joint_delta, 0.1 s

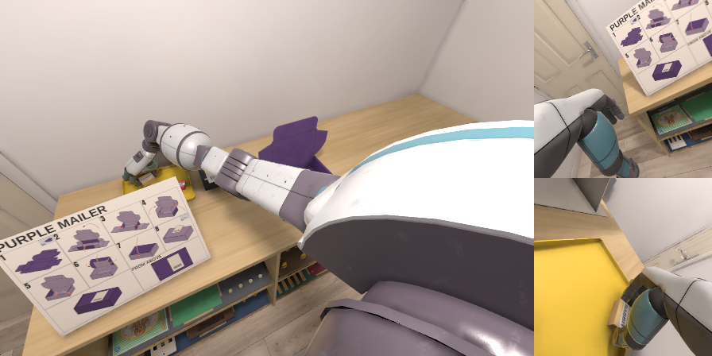R joints 64 16 -27 37 67 -64 -93, 924 -218 27, 33 -5 -94, 18 98 1, 52, tips 22 21 153, 29 93 154, 6 95 155. L joints 7 83 -27 130 37 -42 47, 464 363 99, 0 0 -100, -97 25 0, 90, tips 21 -3 153, 30 -113 155, 5 -113 154. Torso joints 554. Base. Head -50 47. Camera 99 -61 714, 44 -53 -73, -77 -64 0

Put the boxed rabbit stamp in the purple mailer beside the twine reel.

R499506498520495490516485t501514498i500491499m500493499 L500501501501499500501499t500500500i500500500m500500500 B500500500
